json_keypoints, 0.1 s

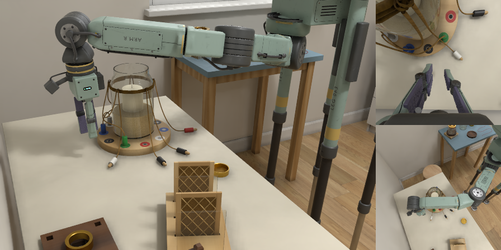R 854 98 83, -5 0 -100, -9 100 0, 27. Base. Camera 965 988 522, -35 -83 -44, -92 38 2
{"arm": {"points": [860.3, 98.2, 203.2, 856.3, 74.7, 83.3, 852.0, 121.0, 83.4]}, "base": [0.0, 0.0, 0.000]}

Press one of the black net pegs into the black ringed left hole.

{"arm": {"points": [829.3, 134.9, 201.3, 837.2, 113.3, 81.3, 817.7, 155.5, 81.4]}, "base": [0.0, 0.2, 0.000]}
